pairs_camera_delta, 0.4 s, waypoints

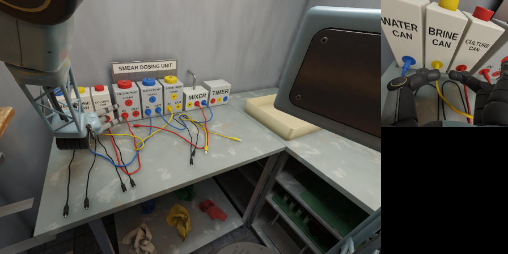R -448 -27 797, -35 -20 92, 90 -33 27, 17, tips 0 -21 157, 30 125 157, 0 19 160, -30 125 157. Camera 1332, 7 -82 -56

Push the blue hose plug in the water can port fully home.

position x=-88 y=+21 z=-26 rotation rx=-1.3 ry=-1.5 rz=+1.7 grip=-1 thumb thumb_x=+0 thumb_y=+0 thumb_z=+0 index index_x=+0 index_y=+0 index_z=+0 middle middle_x=+0 middle_y=+0 middle_z=+0 ring ring_x=+0 ring_y=+0 ring_z=+0
